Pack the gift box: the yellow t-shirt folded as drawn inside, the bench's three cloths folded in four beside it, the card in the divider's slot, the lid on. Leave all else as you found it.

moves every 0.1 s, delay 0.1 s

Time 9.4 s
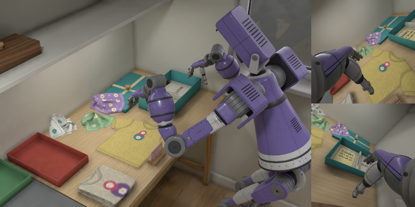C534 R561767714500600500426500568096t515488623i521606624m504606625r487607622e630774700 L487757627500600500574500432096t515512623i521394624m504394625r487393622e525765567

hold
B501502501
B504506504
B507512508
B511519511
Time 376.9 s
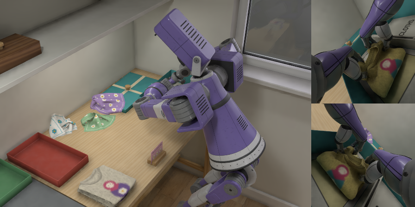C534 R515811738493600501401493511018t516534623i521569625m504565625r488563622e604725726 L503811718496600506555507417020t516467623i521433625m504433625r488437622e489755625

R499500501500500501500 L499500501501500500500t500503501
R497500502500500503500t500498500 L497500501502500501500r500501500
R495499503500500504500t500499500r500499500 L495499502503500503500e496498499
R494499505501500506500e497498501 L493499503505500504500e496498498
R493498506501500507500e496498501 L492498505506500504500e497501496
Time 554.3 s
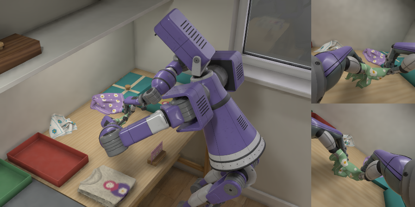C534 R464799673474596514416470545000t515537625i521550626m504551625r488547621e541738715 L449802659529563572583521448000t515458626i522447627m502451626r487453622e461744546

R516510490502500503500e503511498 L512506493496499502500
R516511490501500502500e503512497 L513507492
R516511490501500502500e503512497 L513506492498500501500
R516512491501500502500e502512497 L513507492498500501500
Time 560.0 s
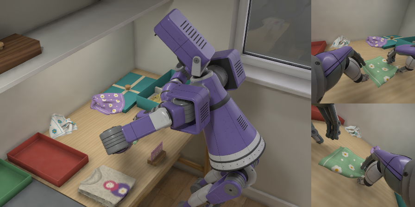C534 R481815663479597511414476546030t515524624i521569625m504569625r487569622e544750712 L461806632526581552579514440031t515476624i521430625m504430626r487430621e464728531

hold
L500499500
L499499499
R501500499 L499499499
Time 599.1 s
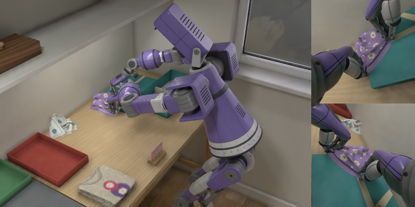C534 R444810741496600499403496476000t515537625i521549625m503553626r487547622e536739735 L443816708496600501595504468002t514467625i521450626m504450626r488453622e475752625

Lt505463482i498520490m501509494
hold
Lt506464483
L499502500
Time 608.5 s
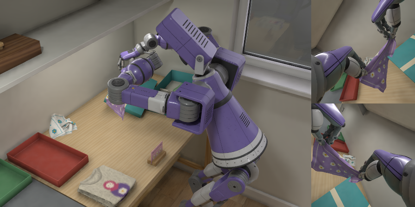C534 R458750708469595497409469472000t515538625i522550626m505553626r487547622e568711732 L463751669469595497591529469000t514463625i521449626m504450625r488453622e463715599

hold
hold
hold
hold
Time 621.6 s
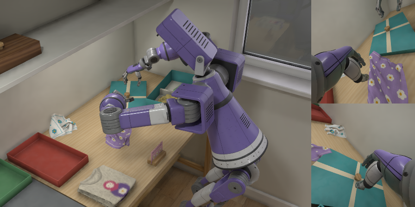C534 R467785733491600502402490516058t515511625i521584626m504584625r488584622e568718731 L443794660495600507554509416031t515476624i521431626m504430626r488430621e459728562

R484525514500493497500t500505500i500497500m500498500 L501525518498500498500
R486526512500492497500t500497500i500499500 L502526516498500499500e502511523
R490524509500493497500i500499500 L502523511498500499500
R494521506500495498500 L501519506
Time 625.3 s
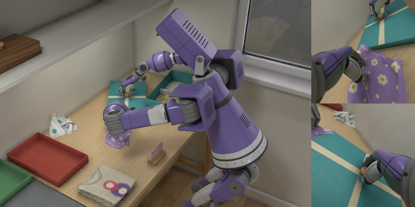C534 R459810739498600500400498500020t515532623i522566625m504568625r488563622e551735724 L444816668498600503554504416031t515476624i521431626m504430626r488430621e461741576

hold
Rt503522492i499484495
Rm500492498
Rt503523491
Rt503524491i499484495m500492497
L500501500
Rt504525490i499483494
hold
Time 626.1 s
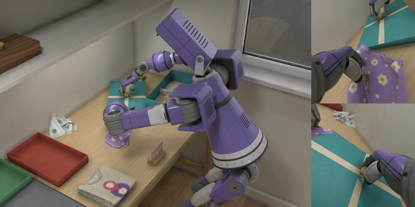C534 R459810739498600500400498500019t515532623i522566625m504568625r488562622e551735724 L444816668498600503555504416031t515476624i521431626m504430626r488430621e461741576

hold
L500501500
hold
Rt504526489i498483494m501491497
Rt504527489i498482494 Lm500501500
hold
L500502500
Rt505527489
hold
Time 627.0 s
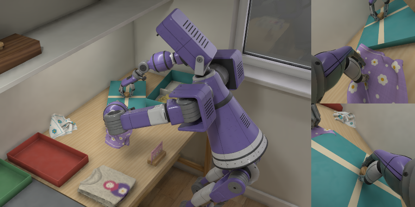C534 R459810739498600500400498500019t515533623i522565625m504568625r488562622e551735724 L444816669498600503554504416031t515476624i521431626m504431626r488430621e461741576

Lt500499501
hold
Lm500500499
R500498501 L500502499t500499500
hold
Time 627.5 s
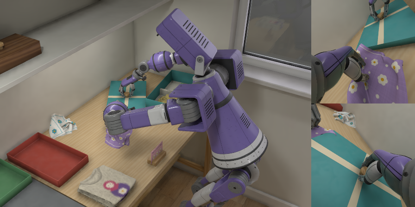C534 R459810739498600500400498500019t515533623i522565625m504568625r488562622e551735724 L444816669498600503554504416030t515476625i521431626m504431625r488430621e461741576

Lm500500501
hold
Lt500499499
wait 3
R499498500e498495500 Lt501500500
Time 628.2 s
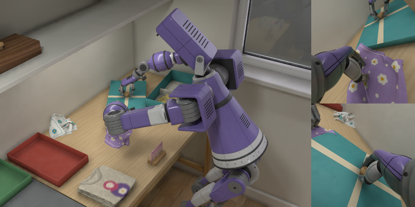C534 R459809739498600500400498500019t516533623i522565625m504568625r488562622e551735724 L444816668498600503554504416029t515475624i521431626m504431626r488430621e461741576

R499496499 Lm500500499
R499494499 Lt501501500
R499494499
R499492499
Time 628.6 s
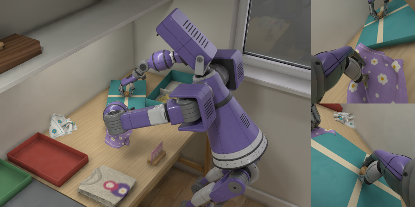C534 R459808739498600500400498500019t516533623i522565625m504568625r488562622e551733724 L444816668498600503554504416029t515475624i521431626m504431625r488430621e461741576

R499492499
R499492499 Lt500501501m500500501
R498492499
R498492499
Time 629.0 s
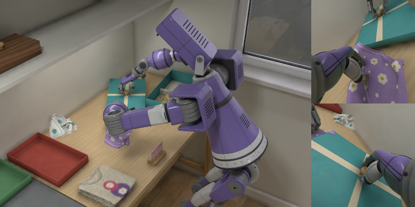C534 R459805738498600500400498500019t515533623i522565625m504568625r488562622e551732724 L444816668498600503554504416030t515475624i521431626m504431625r488430621e461741576

R499492499
R499492499
R498493499 Lt500502500
R498494499 Lm500500499
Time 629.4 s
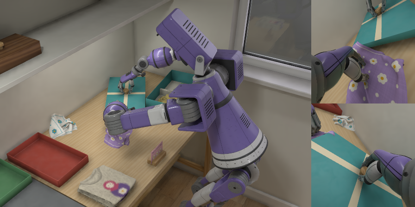C534 R459802738498600500400498500019t515533623i522566625m504568625r488562622e552730725 L444816668498600503554504416030t515475625i521431626m504431626r488430621e461741576

R499495499
hold
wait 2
Li501501499
R499498500t506527489i498481493 Lm500500501
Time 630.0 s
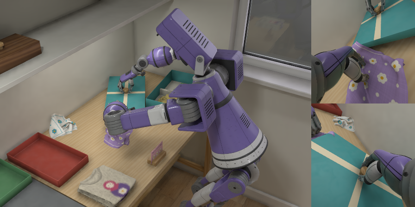C534 R458801737499600500400499500019t515533623i522566625m504568625r488562622e552729725 L444816668498600503554504416030t515476624i521431625m504430625r488430621e461741576

R499497500
R499496500
R499495500 Li500499500m500501500
R500494500 Li499499501
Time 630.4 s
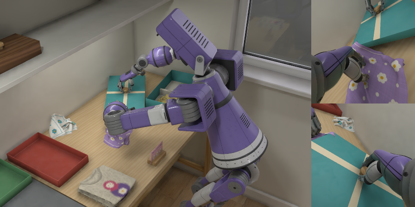C534 R458800737499600500400499500019t515533623i521566625m504568625r488562622e552729725 L444816668498600503554504416030t515476624i522432625m504430626r488430621e461741576

R500493500
R500493500
R499493500
R499493500
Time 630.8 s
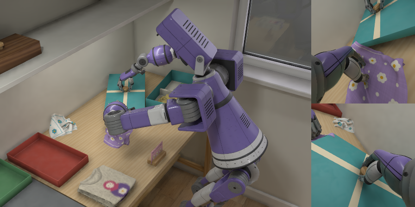C534 R458798737499600500400499499019t515533623i521566625m504568625r488562622e552728725 L444816668498600503554504416030t515476624i521431625m504430625r488430621e461741576

R499492500
R499492500
R499492500
R499493499
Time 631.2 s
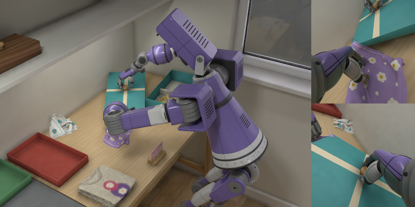C534 R458796737499600500400499499019t515533623i521566625m504567625r488562622e552726726 L444816669498600503554504416031t515476624i521431625m504430625r488430621e461741576

R499493500 Lt500500501i501500500
R499494500 Lt500499500m500502500
R499495500
R499496500
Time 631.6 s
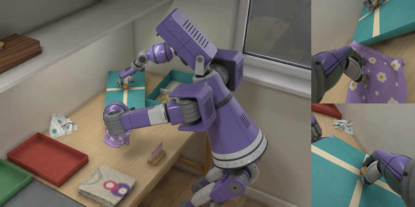C534 R458794736499600500400499499019t515533623i521566625m504567625r488562622e553725726 L444816669498600504554504416030t515476625i522431626m504431626r488430621e461741576

hold
Li499500500
Lm500501499
hold
hold
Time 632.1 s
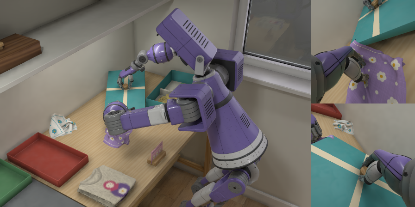C534 R458793736499600501400499499019t515533623i521566625m504568625r488562622e553725726 L444816669498600504554504416030t515475624i521431626m504431625r488430621e461741576

R499498501498501501500 Lm501500500
R500499501497501502500 Lt500501500
R500499500496500502500
R500499501496500502500
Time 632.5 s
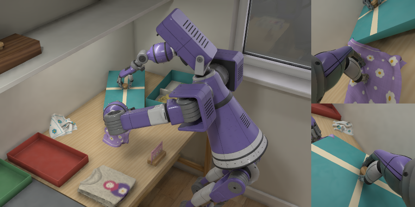C534 R458793737498600499400498500019t515533623i521566625m504567625r488562622e553726726 L444816668498600503555504416029t515475624i521430626m504432625r488430621e461741576

R500498501496500502500t507526490i499480493 Lm500499501
R500498501495500503500 Li501501500
R500498501495500503500 Lt500502501m499499501
R500498501495501503500 Lt500502500
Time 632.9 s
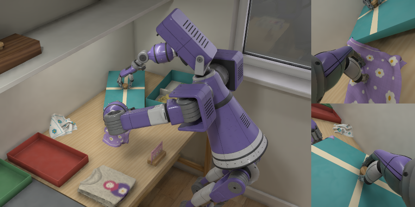C534 R458793736496600493400496499019t516533623i522566625m504567624r488562622e554728726 L444816668498600503555504416030t515475624i521430626m505431625r488430621e461741576

R500498501495501503500
R500498501495500503500
R500498501495500502500 Li499501499
R500498501494501503500i498478492 Lm500501499
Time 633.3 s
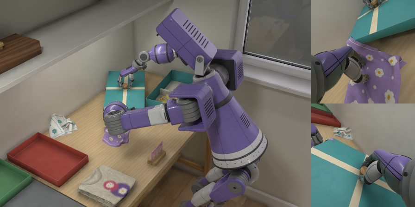C534 R458793737493599489400493499019t516533623i522567626m504567624r488562622e555730726 L444816668498600504555504416031t515476624i522431626m504430626r488430621e461741576

R500498501494501503500
R500498501495500503500 Lm500502499
R500498501495500502500 Lt500498500r500504500
R499498500495501502500 L500503499t500493499i500503500m500502500r500505500
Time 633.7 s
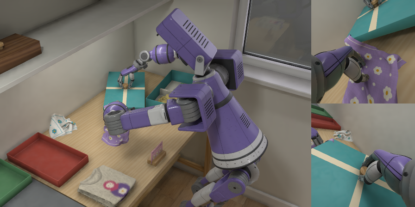C534 R458793737490598483400490499019t516533623i521567626m504567624r487562621e555732726 L444816669498600504555504416031t515477624i521431625m504430625r488430621e461741576

R499498500496501502500 Lt501490498i500505499m500503499
R500498500497500502500 Lm500502500
R500498501 L501502500t500497500i500503500r500502500
Lt499508502i500497501m500498501r500495500
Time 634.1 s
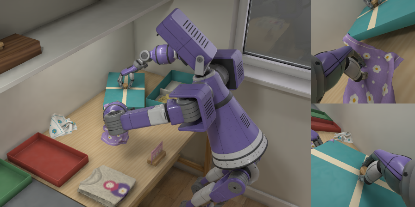C534 R458792737489597479401489499019t516533623i521567626m504567625r488562621e555733726 L444816668498600504555504416020t516468623i521433624m504433624r488435621e461741576

R499498500498501501500 Lm501497501
Li500496501
Lm501498501
Lt500503500
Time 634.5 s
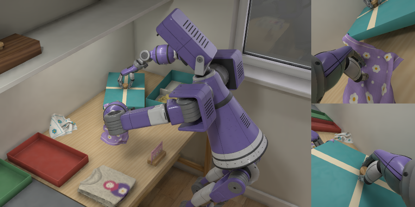C534 R458792737489597479401489499019t516532624i521567626m504567624r488561621e555733726 L444816669498600504555504416029t515474624i521429626m504430626r488430621e461741576

Li501500500m500499500
Lt500503500
L500502499
L500499498500501500500i500501500m499500500
R500497501 L500496497501501501500
R500496501497501501500 L500492496502502502500t500499500i500502500
R500497500t504525490 L500488495503502502500
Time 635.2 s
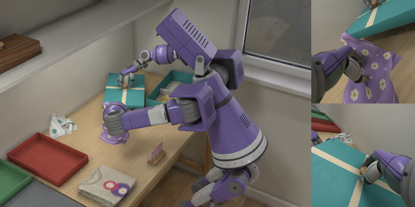C534 R458792737489597479401488500019t517533623i521566626m504567624r488562622e555733726 L444816668497600504554505416033t515477624i522430625m504430625r488430621e461741575

R500497500498500500500 L500487493504502502500m500501500e497493487
R500496500498500500500 L500489491504503502500
R500495500497500500500t499525490m500493498 L500490487505504503500
R501494500497500500500e497496501 L501491484506505503500
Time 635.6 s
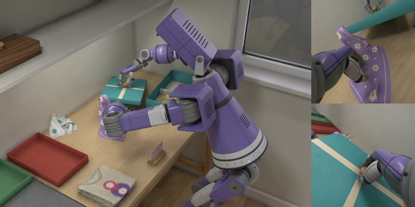C534 R458791737488596476401488500018t520533624i520565625m504566624r488562622e555733726 L444811666495599509551510415031t515476624i522431625m504430625r488430621e460739569

R500494500498499500500 L502492479507505503500
R500492501498499501500 L503492476507505503500
R500492500497500500500 L504494473507505503500
R501492501497500500500 L504494472507506503500
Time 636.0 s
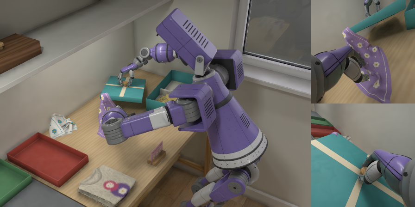C534 R458789737488595472401488500018t518533624i520565625m503567625r488562622e554732726 L445807659491598518545520413030t515476624i522431625m504431625r488430621e462739556

R500491500497499500500 L504495472507506503500
R500491500497499500500 L504496471508505503500
R499490500497500500500t499525490 L503499472508505503500
R500491500497500500500 L503500475507505503500
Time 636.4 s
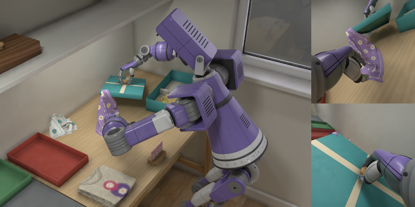C534 R458785737489594468401488500018t518533624i520565625m503567625r488562622e553731725 L446805646488594530536533412030t515476624i522431625m504431625r488430621e467740541

R500490501496500500500 L503501476507505502500
R500490501496499500500 L503501476508505502500
R500489501496499500500 L502502476509505502500
R500490500496500500500 L502502477508505502500
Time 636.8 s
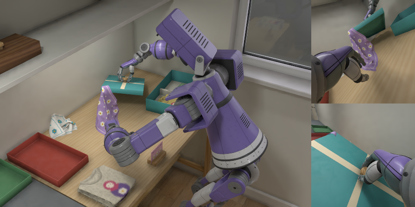C534 R458782737489592463401488500018t516533624i520564625m503567625r488562622e552731725 L448805638487591540529542414030t515476624i522431625m504431625r488430621e474742529

R500490500496500500500 L502503479507505502500
R500491501496500500500 L502503481506504502500
R500492501 L501503486505503501500
R500494501498500500500 L501502490504502501500
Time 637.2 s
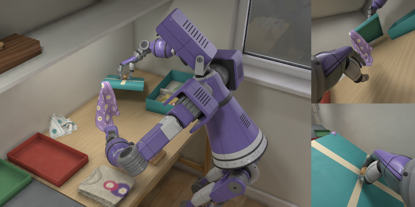C534 R458778737489590458401488500018t516533624i520564625m503567625r488562622e551730725 L449805629487586550521552417030t515476624i522431625m504431625r488430621e482746521

L500501495
L500501498
Rt499525490i500482493m501492497
hold
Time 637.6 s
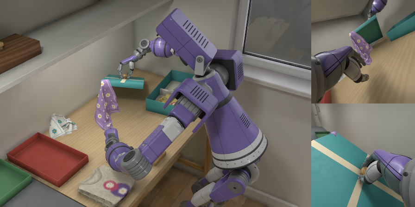C534 R458776737489589456401488500018t516533624i520564625m503567625r488562622e550730724 L449806625487583554518556419030t515476624i522431625m504431625r488430621e485748519

hold
hold
R501499500
Rm501490497
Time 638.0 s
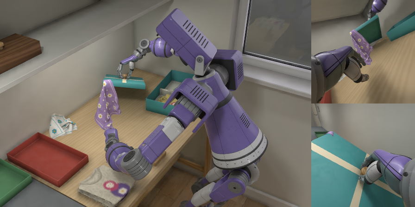C534 R458776737489589456401488500017t514533623i522563624m503568624r488562622e550730724 L449806625487583554519556419030t515476624i522431625m504431625r488430621e485748519

hold
hold
hold
Rt502524491
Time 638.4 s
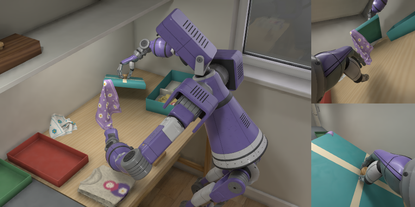C534 R458776737489589456401488501017t514533623i522563624m503568624r488562622e551730724 L449806625487583554519556419030t515476624i522431625m504431625r488430621e485748519

hold
hold
hold
hold
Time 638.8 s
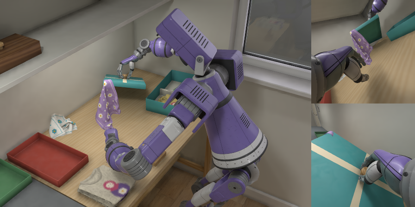C534 R458776737489589456401488501017t514533623i522563624m503568624r488562622e551730724 L449806625487583554519556419030t515476624i522431625m504431625r488430621e485748519

hold
Rt503525490
hold
hold
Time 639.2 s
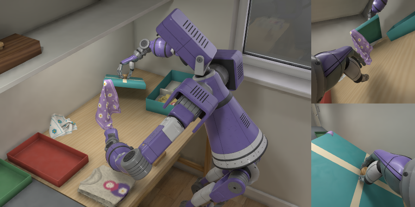C534 R458776737489589456401488500017t514533624i522563624m503568624r488562622e551730724 L449806625487583554519556419030t515476624i522431625m504431625r488430621e485748519

hold
hold
hold
hold
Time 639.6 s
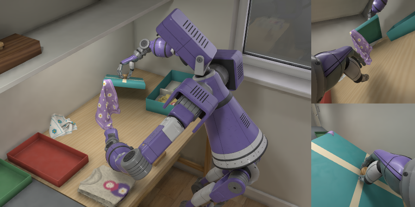C534 R458776737489589456401488500017t515533623i522563624m503568624r488562622e551730724 L449806625487583554519556419030t515476624i522431625m504431625r488430621e485748519

hold
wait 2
L500500501t500501500i499499500m500499500r500499500
L499500508498499499500t500506500i499493500m500494500r500494500
L498499516494499498500t500507500m500493500r500493500
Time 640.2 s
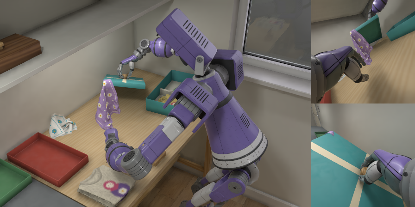C534 R458776737489589456401488500017t515533623i522563624m503568624r488562622e551730724 L449806626487583554519555419031t515476624i521430625m504430625r488430621e485748519

R500500500 L497498523492499498500i500495500
L496498526490498498500
Rt504525490 L496499529488498497500
L494499530487498497500
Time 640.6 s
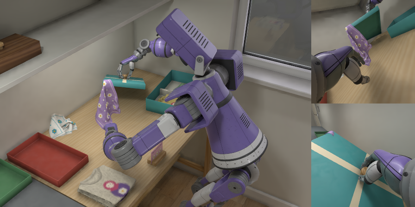C534 R458776737489589456401488501017t515533623i522563624m503568624r488562622e551730724 L447806635489589543522545413044t515483624i521424626m504424625r488423621e475742527

L493499533487498497500
R500499500 L493500532488498497500
L492501533488498497500
L491502533489498497500
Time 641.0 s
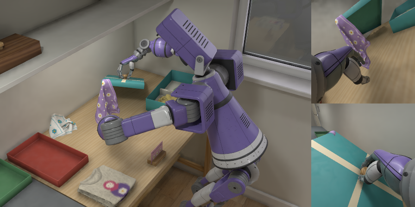C534 R458776737489589456401488500017t516533623i522563624m503568624r488562622e551730724 L445806648493596527527528408044t515483624i521424626m504424625r488423621e462730546

L491503533490498498500
L492505530491499498500
L495506525492499497500
L496505519492499498500
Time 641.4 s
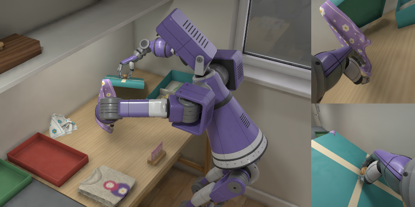C534 R458776737489589456401488501017t516533623i522563624m503568624r488562622e551730724 L441808660496599513529513405044t515483624i521424626m504424625r488423621e458719570

L496506512494499499500
L497506509
L498508506498500500500
L499510505
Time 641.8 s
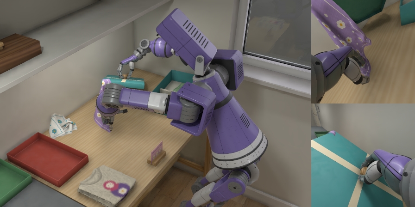C534 R458776737489589456401488501017t516533623i522563624m503568624r488562622e551730724 L440811665498600506531506405044t515483624i521424626m504424625r488423621e459713586

L499510504499500500500
L499511502499500499500
L500509501
L500507501499500500500
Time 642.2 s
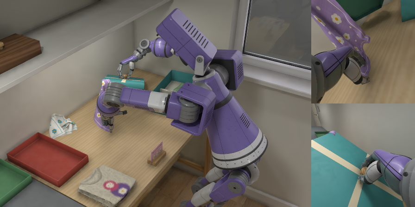C534 R458776737489589456401488500017t516533623i522563624m503568624r488562622e551730724 L439815667499600504531504405044t515483624i521424626m504424625r488423621e460715591

L500505500
hold
Lt500499500
hold
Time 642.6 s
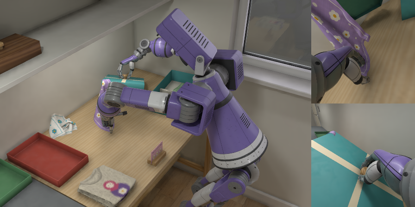C534 R458776737489589456401488500017t516533623i522563624m503567624r488562622e551730724 L439816667499600503531504405045t515483624i521424626m504424625r488423621e461716592

hold
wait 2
Lt500496501i500504500m500504500r500503500
Lt500495500i500505500m500505500r500505500
Rt502525490m502490496 Lt500495500i500505500m500505500
